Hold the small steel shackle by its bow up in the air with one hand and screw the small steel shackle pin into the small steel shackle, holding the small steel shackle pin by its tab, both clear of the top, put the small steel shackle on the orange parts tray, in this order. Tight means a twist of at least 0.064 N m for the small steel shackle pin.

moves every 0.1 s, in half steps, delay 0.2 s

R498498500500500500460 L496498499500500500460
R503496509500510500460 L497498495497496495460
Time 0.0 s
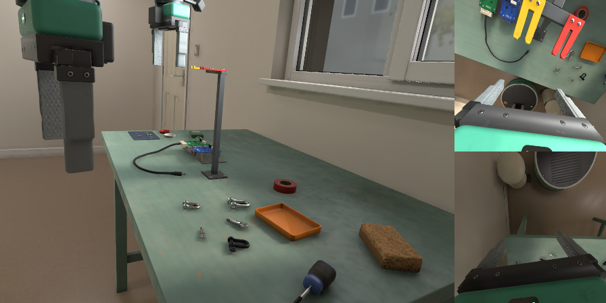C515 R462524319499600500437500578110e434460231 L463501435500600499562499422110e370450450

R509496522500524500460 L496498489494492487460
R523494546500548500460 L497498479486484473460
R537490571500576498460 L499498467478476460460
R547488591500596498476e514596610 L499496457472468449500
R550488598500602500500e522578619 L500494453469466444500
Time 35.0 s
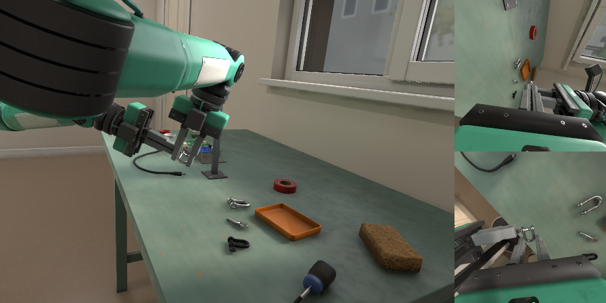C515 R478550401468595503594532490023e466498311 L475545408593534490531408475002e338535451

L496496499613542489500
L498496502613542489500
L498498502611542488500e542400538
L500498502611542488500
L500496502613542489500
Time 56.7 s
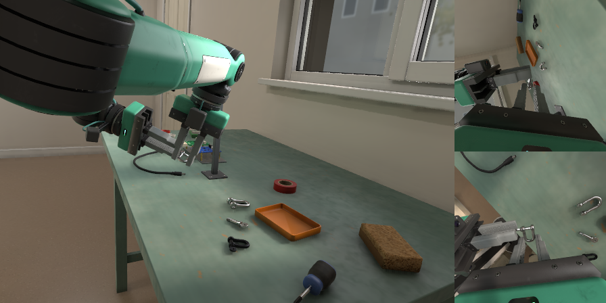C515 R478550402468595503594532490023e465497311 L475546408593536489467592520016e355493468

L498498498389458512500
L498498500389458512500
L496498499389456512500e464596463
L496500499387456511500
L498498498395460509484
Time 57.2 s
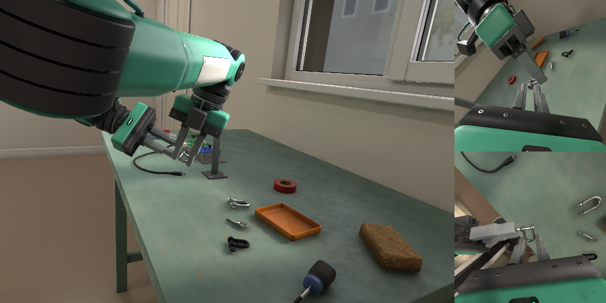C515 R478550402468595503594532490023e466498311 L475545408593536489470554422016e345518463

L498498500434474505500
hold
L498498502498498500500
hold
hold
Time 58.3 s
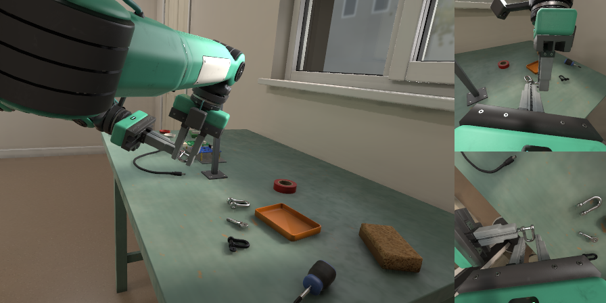C515 R478550401468595504594532490023e466498311 L475546408593535490478531408002e343521461

L498496502587532490500
L498496502579528491500
L498496502570526492500
L498498502562522494500e525442506
L498498502554518495500
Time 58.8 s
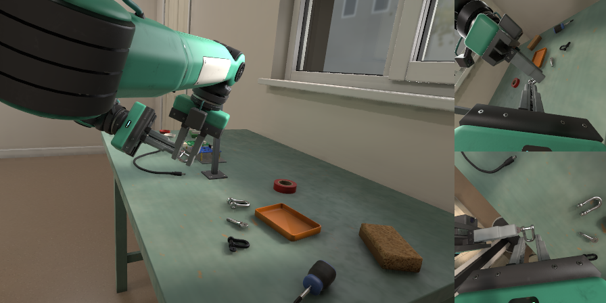C515 R478550402468595504594532490023e466498311 L475546408593535489463586465002e351503467

L498498502545516495500
L498498502535512496500
L497498504521506497500
L495500503508502499500
hold
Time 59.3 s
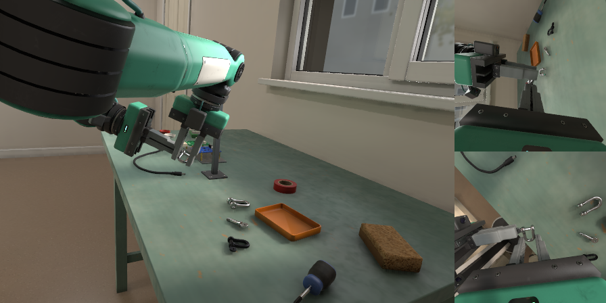C515 R478550402468595504594532490023e466498311 L475545408593535489466594509002e355493468

hold
L498498500500500500500
hold
hold
hold
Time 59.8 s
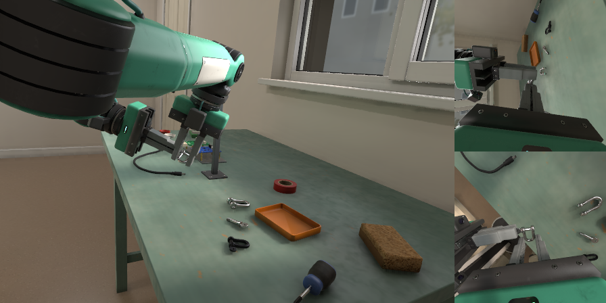C515 R478550402468595504594532489023e466498311 L476545408593535489466593512002e355493468

L498498500500500500500
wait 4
L496498501500500500514
hold
hold
hold
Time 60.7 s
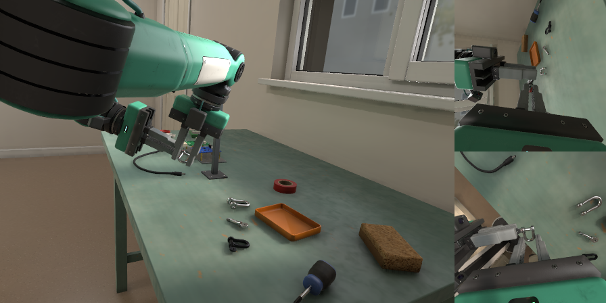C515 R478550401468595503594532490023e466498311 L475545408593535488466593512016e355493468

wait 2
R502500498 L483494503498498500500
R511502498500498498500 L464488506498496500500
R527506494499490496500 L439478510
R546510490498476489500 L426470508
R576516482499456480500 L434474507
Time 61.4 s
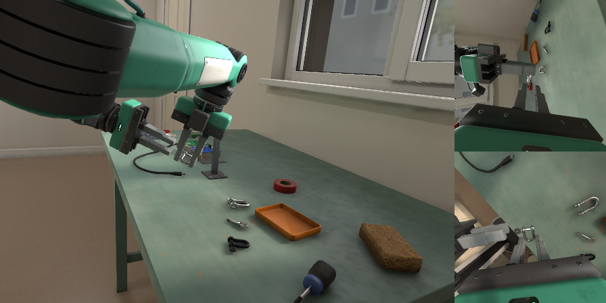C515 R482551401469595502595531492023e466497312 L469543409593535490466593510016e351492472

R601522479499436471500 L455482505500500500534
R618524473499424469500 L480492501
R624524472499420467500 L494496501
R628524473499418467500 L498498498
R626526477501418470500
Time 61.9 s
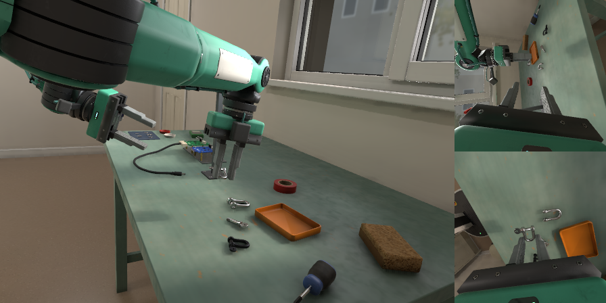C515 R508557395493599491588510546023e466492319 L459540410593535490466593510050e344490477

R617536479501422472500
R607542481502428476500
R575538486501448484500
R542528493502470490500
R515514496501486494500
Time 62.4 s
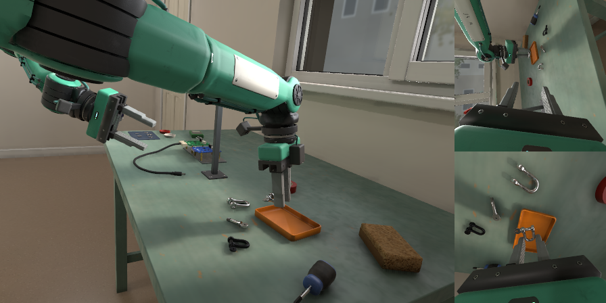C515 R537567391518598496544496590023e464492326 L459539410593535490466593510050e344490477

hold
R496496499
hold
hold
hold
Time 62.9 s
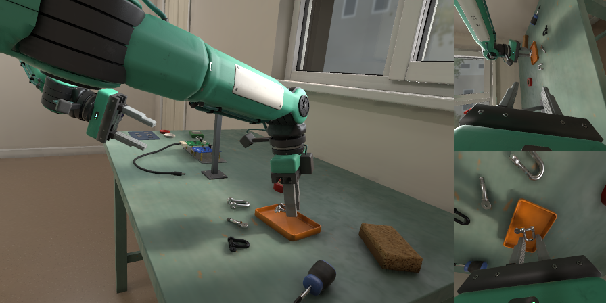C515 R539569390521598497538494592023e463493327 L459539410593535490466593510050e344490477

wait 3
R494500499
R494506497
R494516497
R496522497
R496520499
R494510499
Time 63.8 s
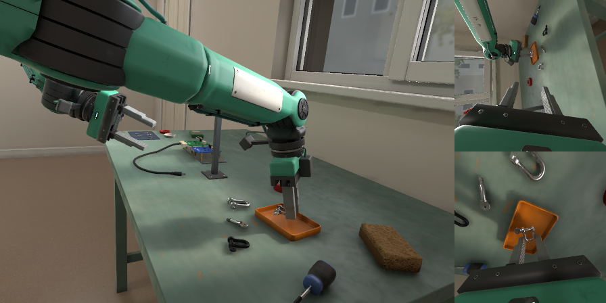C515 R539572390521598497538494592023e462495329 L459539410593535490466593510050e344490477

R494502499
hold
hold
hold
R494496497500500500510
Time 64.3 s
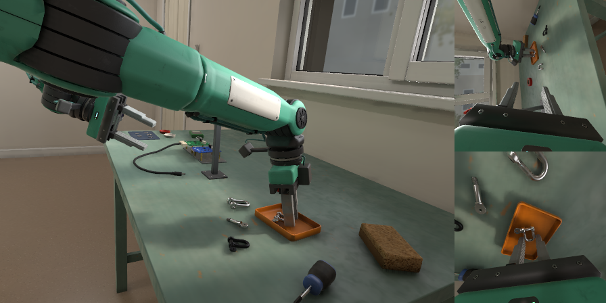C515 R539575390521598497538494592023e461496330 L459539410593535490466593510050e344490477

R494496497500500500509
hold
R496496499
R496488499
R496474499
